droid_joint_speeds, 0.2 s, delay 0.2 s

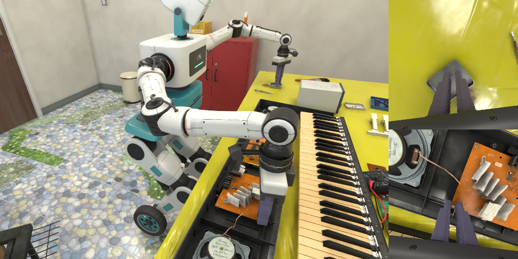R joints 79 58 -63 56 -105 101 166, 519 -540 36, 0 0 -100, -15 99 0, 11. L joints -55 117 39 67 112 -79 -35, 477 555 32, 0 0 -100, -51 -86 0, 10. Torso joints 193. Base. Camera 506 -974 516, -32 81 -50, 93 36 0

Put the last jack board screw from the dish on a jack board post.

[0.00, 0.00, 0.00, 0.00, 0.00, 0.00, 0.00, 0.92, -0.05, -0.04, 0.13, 0.04, -0.08, -0.05, -1.75, 0.92, 0.000, 0.000, 0.000, 0.00]
